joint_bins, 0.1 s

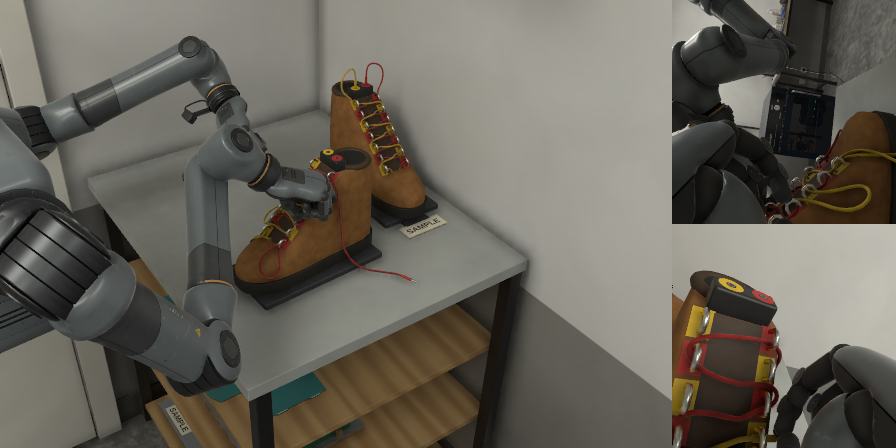R joints 31 7 -44 98 -21 -101 82, 586 -24 147, 24 3 -97, 80 -57 18, 0, tips 17 40 107, 24 51 108, 6 44 67, -13 42 59. L joints 32 43 -14 94 109 -84 -107, 579 131 177, 39 -55 -74, 63 74 -22, 3, tips 17 -32 108, 25 -60 109, 6 -43 74, -13 -40 66. Torso joints 663. Base. Camera -100 -944 951, 51 64 -58, 78 -62 0

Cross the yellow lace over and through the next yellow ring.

128 128 128 128 128 128 128 0 128 128 128 128 128 128 128 128 128 128 128 128 128 128 128 128 128 128 128 9 128 128 128 128 128 128 128 128 128 128 128 128 128 128 128 128
